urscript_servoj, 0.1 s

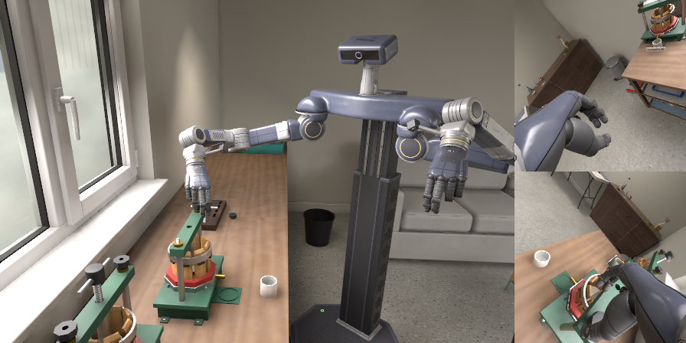R joints 43 80 -70 59 98 -77 -48, 608 -239 269, 0 0 -100, 50 87 0, 66, tips 17 -1 124, 24 80 125, 6 80 125, -10 41 66, -21 39 60. L joints 92 91 -56 114 85 -89 31, 395 379 405, 0 0 -100, -98 -17 0, 16, tips 15 -31 125, 24 -63 125, 6 -63 125, -10 -41 66, -21 -39 60. Torso joints 608. Base. Camera 1237 612 735, -68 -66 -31, -70 72 1
servoj([0.7517, 1.3940, -1.2153, 1.0342, 1.7062, -1.3372, -0.8407]) # right
rq_move(80) # right
set_thumb([0.017, -0.001, 0.124]) # right
set_index([0.024, 0.080, 0.125]) # right
set_middle([0.006, 0.080, 0.125]) # right
set_ring([-0.010, 0.041, 0.066]) # right
set_little([-0.021, 0.039, 0.060]) # right
servoj([1.6016, 1.5920, -0.9691, 1.9834, 1.4889, -1.5598, 0.5413]) # left
rq_move(212) # left
set_thumb([0.015, -0.031, 0.125]) # left
set_index([0.024, -0.063, 0.125]) # left
set_middle([0.006, -0.063, 0.125]) # left
set_ring([-0.010, -0.041, 0.066]) # left
set_little([-0.021, -0.039, 0.060]) # left
set_torso([0.608])
set_base([0.000, 0.000, 0.0000])

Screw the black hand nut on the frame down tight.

servoj([0.6864, 1.4054, -1.2052, 0.9502, 1.7057, -1.3309, -0.8624]) # right
rq_move(116) # right
set_thumb([0.020, 0.014, 0.124]) # right
set_ring([-0.010, 0.041, 0.065]) # right
servoj([1.5965, 1.5916, -0.9747, 1.9778, 1.4849, -1.5573, 0.5402]) # left
rq_move(211) # left
set_thumb([0.015, -0.032, 0.125]) # left
set_little([-0.021, -0.039, 0.059]) # left
set_base([0.000, 0.000, -0.0002])
